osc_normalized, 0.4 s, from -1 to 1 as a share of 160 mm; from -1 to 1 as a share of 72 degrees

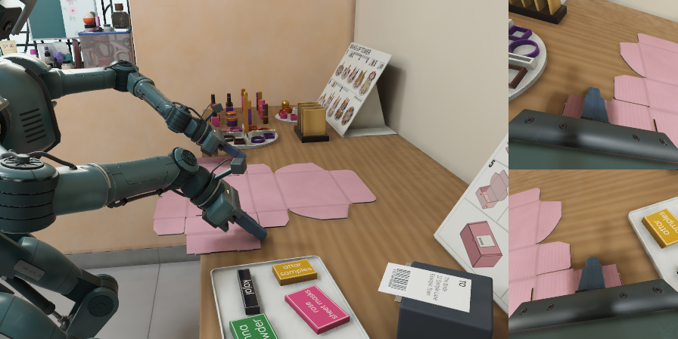R 565 -303 816, 71 -9 -70, -11 -99 1, 0. L 617 154 816, 81 -8 -57, -10 -99 -1, 0. Base. Camera 395 -1077 1259, 19 91 -36, 98 -22 -3

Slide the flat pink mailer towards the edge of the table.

[-0.038, -0.002, -0.004, 0.000, 0.000, 0.000, 1.00, -0.040, 0.003, 0.010, 0.000, 0.000, 0.000, 1.00, 0.000, 0.000, 0.000]
